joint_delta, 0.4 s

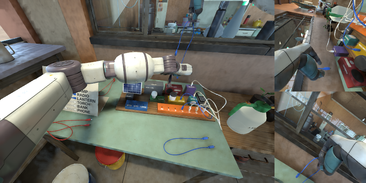R joints 133 41 -77 90 59 -76 49, 900 -178 522, 30 0 -95, 95 0 30, 0, tips 24 48 134, 28 64 135, 9 55 80. L joints 111 19 -87 92 33 -39 2, 872 -196 219, 76 -2 -65, -13 97 -18, 11, tips 21 -36 153, 23 -80 155, 9 -55 93. Torso joints 407. Base. Camera 229 11 586, 75 10 -66, 14 -99 0

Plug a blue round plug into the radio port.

Rt501505498i501496498m500500500 L450496528478406542524499t500500500i500500500m500500500 B500500500
